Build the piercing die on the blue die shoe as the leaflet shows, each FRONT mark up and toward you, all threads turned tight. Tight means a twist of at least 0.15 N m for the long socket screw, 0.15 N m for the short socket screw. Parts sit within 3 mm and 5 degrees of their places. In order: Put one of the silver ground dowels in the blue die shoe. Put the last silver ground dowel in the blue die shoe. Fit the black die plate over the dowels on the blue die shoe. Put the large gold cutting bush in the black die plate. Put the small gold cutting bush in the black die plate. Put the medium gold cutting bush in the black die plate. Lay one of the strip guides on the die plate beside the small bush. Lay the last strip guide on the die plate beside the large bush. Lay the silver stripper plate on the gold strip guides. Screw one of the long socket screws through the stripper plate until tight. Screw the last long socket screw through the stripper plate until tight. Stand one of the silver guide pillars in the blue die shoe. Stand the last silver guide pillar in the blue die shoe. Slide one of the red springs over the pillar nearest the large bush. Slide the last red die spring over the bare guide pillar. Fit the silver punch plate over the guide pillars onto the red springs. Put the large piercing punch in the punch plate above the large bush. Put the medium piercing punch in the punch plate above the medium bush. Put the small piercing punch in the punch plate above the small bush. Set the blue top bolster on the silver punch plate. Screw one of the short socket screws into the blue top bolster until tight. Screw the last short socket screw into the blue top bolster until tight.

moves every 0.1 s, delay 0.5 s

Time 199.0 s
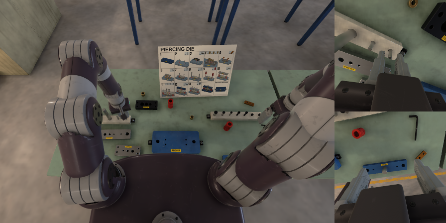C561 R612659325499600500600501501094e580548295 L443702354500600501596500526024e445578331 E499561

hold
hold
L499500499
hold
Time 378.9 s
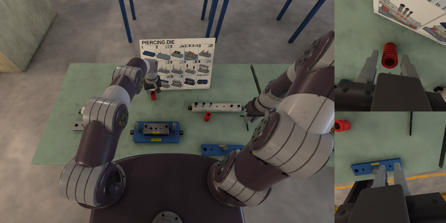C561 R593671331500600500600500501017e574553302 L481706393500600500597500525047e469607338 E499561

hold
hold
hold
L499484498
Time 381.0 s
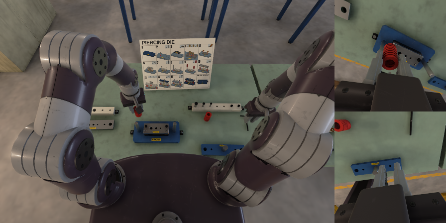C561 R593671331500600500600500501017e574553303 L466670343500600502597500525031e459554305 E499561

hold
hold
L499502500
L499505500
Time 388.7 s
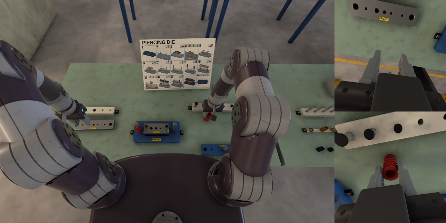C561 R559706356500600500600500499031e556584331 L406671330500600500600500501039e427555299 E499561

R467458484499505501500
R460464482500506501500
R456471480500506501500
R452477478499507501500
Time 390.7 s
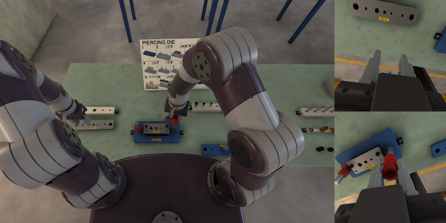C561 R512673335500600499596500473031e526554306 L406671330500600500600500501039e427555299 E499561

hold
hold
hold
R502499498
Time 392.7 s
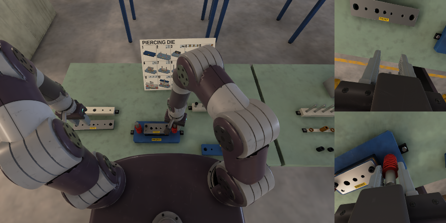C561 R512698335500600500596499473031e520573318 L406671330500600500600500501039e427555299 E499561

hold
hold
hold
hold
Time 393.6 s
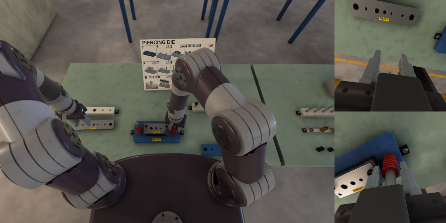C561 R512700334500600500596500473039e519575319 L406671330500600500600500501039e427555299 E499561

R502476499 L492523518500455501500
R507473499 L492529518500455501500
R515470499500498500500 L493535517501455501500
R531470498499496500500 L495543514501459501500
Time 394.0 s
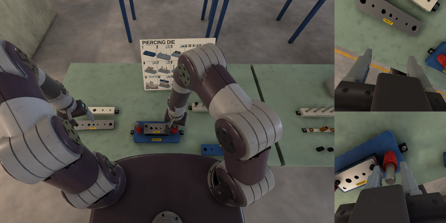C561 R512693334500600500596500473039e521569316 L404674334500600500593500537072e425558303 E499561

R546474498499496500500 L496546511501467501500
R553480499500495499500 L499538506501480501500
R556486498500495499500 L500526502502493501500
R558489497500495499500 L500513500502499501500
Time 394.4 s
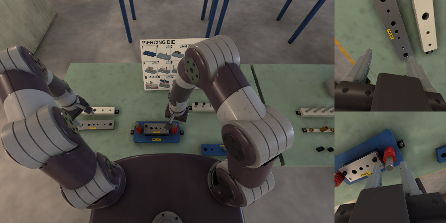C561 R513682334500600500596500473039e524560311 L401685342500600499547501588072e421569311 E499561

R558492496500495498500 L500503499501500501500
R558495496500495498500
R559496497500495498500 L501499499
R560498498499495498500
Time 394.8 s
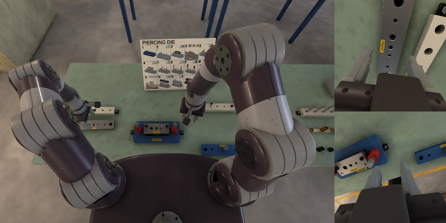C561 R530671334499600500598501480039e538550305 L399704347501600498499502600072e417586319 E499561

R559501497499495498500
R559503497500495498500
R556505497500495499500
R545508497500496499500
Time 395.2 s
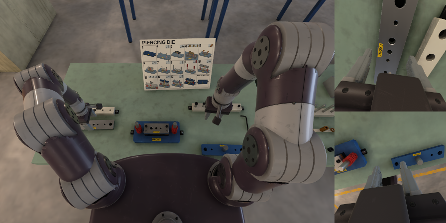C561 R555667333499600500599501488039e552547302 L398708348500600500497500600072e416589320 E499561

R530510498500497498500
R516507499500498498500
hold
R501500499
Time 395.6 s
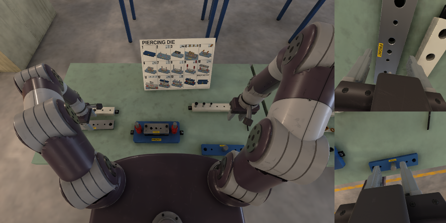C561 R580667332499600500600501496039e566549301 L398708347500600500497500600072e416589319 E499561

hold
L500500499
L499508498
L498516497
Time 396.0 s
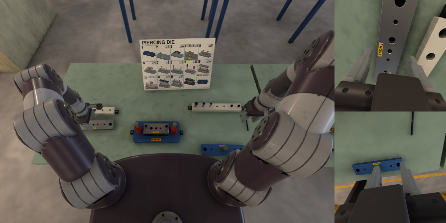C561 R593671331499600500600501501039e574553303 L398707347500600500497500600072e415589319 E499561

L498518498
R500499499 L499516499
L500509500
L501502499
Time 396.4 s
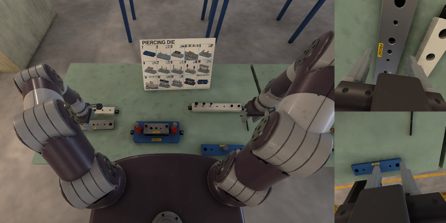C561 R594671331500600500600500501039e574553303 L398708347500600500497500600072e416589320 E499561

hold
L500499499501500500460
L500499499501500500460
L500499499500500500460
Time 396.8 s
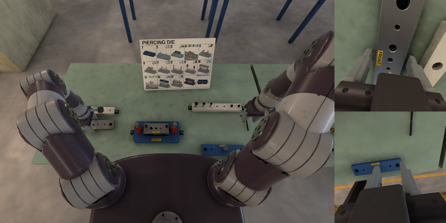C561 R594671331500600500600500501039e574553303 L397715347500600500497500600072e414596321 E499561

L500499499500500500490
L500499499500500500490
L500499499500500500490
hold
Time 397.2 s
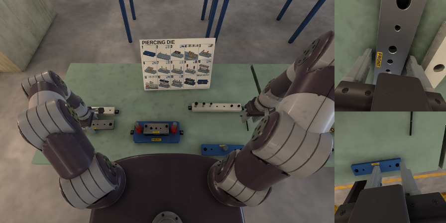C561 R594671331500600500600500501039e574553303 L397716347500600500498500600057e414596321 E499561

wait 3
L501487499
L503473499
L508456500e512464492
Re501500501 L518443497e519456489
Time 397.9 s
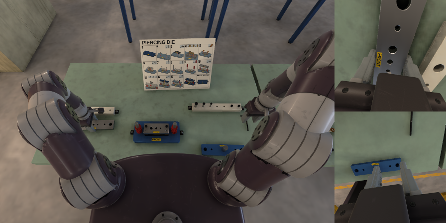C561 R594671331500600500600500501039e574553303 L397716347500600501497499600056e414596320 E499561

L530443496
L539451495
L545461494499501500500
L549465496
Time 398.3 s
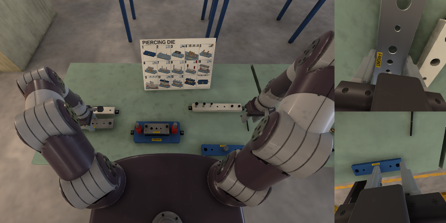C561 R594671331500600500600500501039e575553302 L399710346500600500497500600056e416592319 E499561

L553471494
L554474493500501499500
L555478492
L556481493
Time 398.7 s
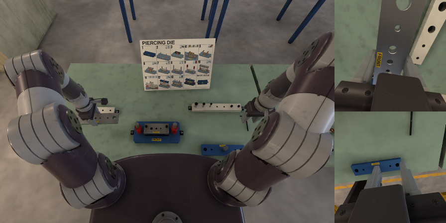C561 R594672331500600500600500501039e574554303 L413690345499600501497499600056e426573314 E499561

L557485493500502500500
L556488493
L557491493
L557494493
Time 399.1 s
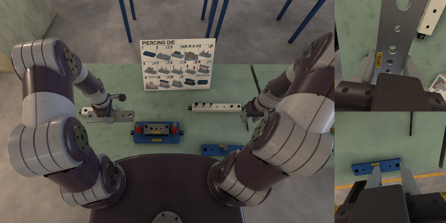C561 R594672331500600500600500501039e574554303 L436679342499600500498500600056e441561310 E499561

L556499493
L552504493501502499500
L536510495
L519513497
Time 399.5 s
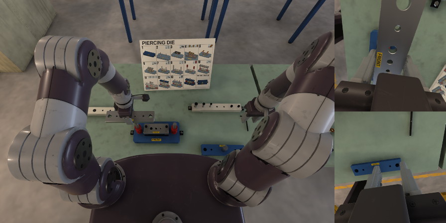C561 R594672331500600500600500501039e574554303 L461675339499600500499500600056e456557306 E499561

L507507500
L501498500500500499500
hold
hold
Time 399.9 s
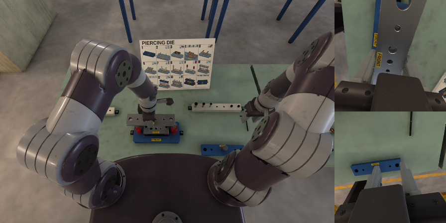C561 R593672331500600500600500501039e574554303 L484679336499600500501500600056e470559305 E499561

hold
hold
L499499499
L498503499
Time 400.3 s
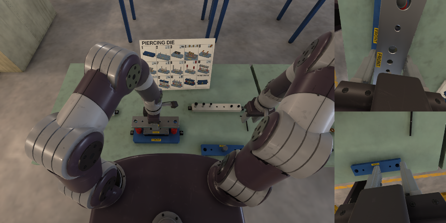C561 R593672331500600500600500501039e574554303 L488683335500600500501500600056e474563307 E499561

L498503499
L499501500
hold
hold
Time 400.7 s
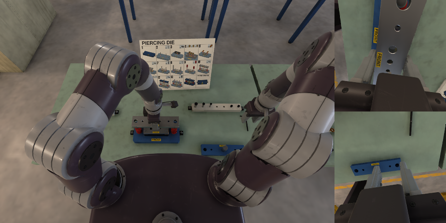C561 R593672331500600500600500501039e574554303 L488683335500600500501500600056e474563308 E499561

hold
hold
hold
L499495498
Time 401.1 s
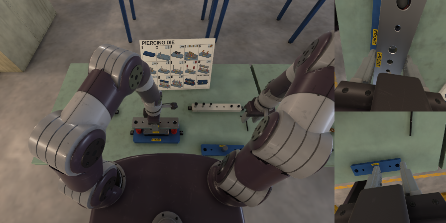C561 R594672331500600500600500501039e574554303 L487686336500600500501500600056e475565309 E499561

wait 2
L499494499
hold
L499497499
L499507499
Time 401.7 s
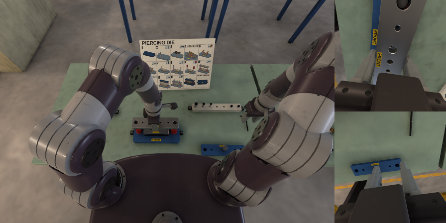C561 R593672331500600500600500501039e574554303 L487686335500600500501500600056e475565309 E499561

L499517499
L499516499
L500511498
L500503498
hold
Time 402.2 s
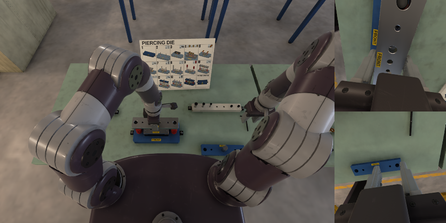C561 R593672331500600500600500501039e574554303 L487686335500600500501500600056e475566310 E499561

hold
L499496499
L499500499500500500510
L499500499500500500507
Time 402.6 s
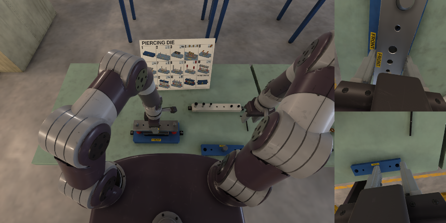C561 R593672331500600500600500501039e574554303 L487695335500600500501500600056e476573313 E499561

hold
hold
hold
hold
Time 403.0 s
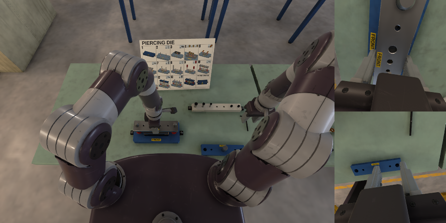C561 R593672331500600500600500501039e574554303 L487696336500600500501500600056e477573314 E499561

hold
hold
L499491499
L499482499
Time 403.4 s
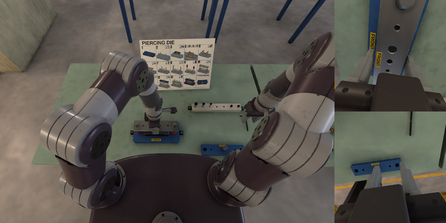C561 R593672331500600500600500501039e574554303 L487696336500600500501500600063e477573314 E499561

L499476499
L499473499
L499475499
L499479500
L499488499
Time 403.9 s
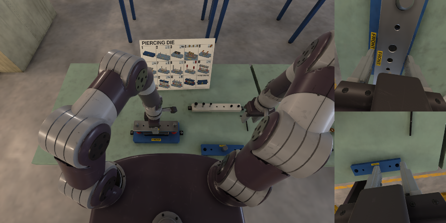C561 R593672331500600500600500501039e574554303 L487693336500600500501500600063e476572313 E499561

hold
hold
hold
B500501500
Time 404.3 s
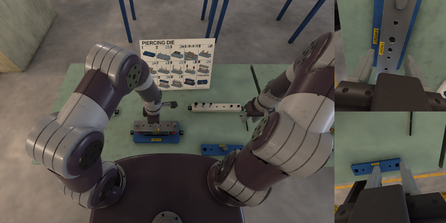C561 R593672332500600500600500501039e574554304 L487682336500600500501500600063e474563309 E499561

B494508500
B485520500
B477531500
B474535500
